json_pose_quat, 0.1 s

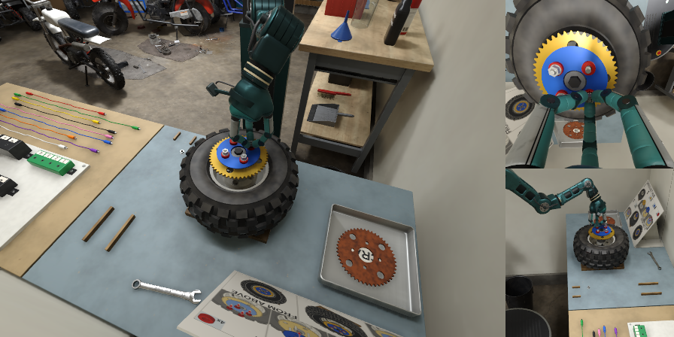R 591 85 219, 0 0 -100, -77 64 1, 7, tips 0 -12 151, 10 6 152, -10 6 152. Base. Camera 998 177 615, -62 -13 -77, -22 98 1
{"arm": {"position": [0.591, 0.085, 0.219], "rotation": [0.000, 0.424, -0.906, -0.003], "gripper": 0.007, "thumb": [0.000, -0.012, 0.151], "index": [0.010, 0.006, 0.152], "middle": [-0.010, 0.006, 0.152]}, "base": [0.000, 0.000, 0.000]}

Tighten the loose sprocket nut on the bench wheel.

{"arm": {"position": [0.591, 0.085, 0.220], "rotation": [0.004, 0.201, -0.980, -0.001], "thumb": [0.000, 0.005, 0.141], "index": [-0.012, -0.007, 0.137], "middle": [0.014, -0.008, 0.135]}}
